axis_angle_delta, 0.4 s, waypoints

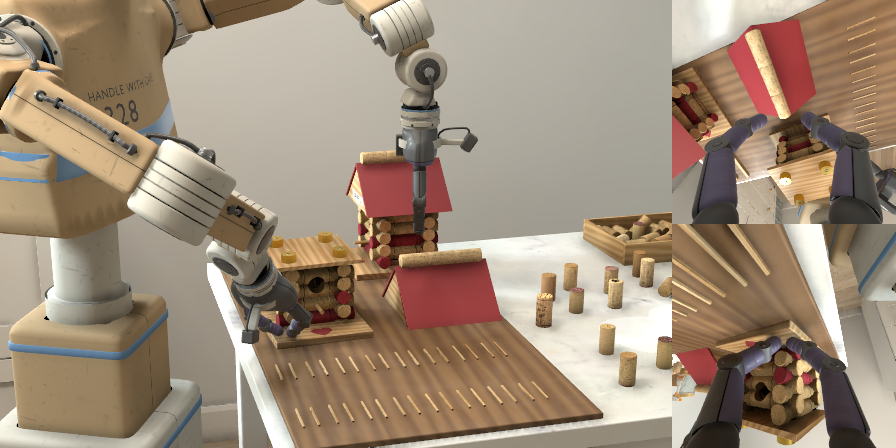R 292 36 36, 6 66 -75, -100 8 0, 4, tips 0 -11 146, 0 10 147. L 465 213 163, 0 0 -100, 15 -99 0, 40, tips 0 29 146, 0 -28 147. Base. Camera 706 -1444 658, -21 93 -29, 98 22 -1

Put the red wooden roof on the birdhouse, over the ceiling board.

right position: 0.0 -0.1 -0.6; rotation: -0.93 0.37 -0.04 0.6; gripper: 0.7; thumb: 0.0 -0.2 0.1; index: 0.0 0.1 0.1
left position: 2.8 2.1 -1.3; rotation: 0.01 -0.01 1.00 15.6; thumb: 0.0 0.0 0.0; index: 0.0 0.0 0.0
base: 0.0 0.0 0.0
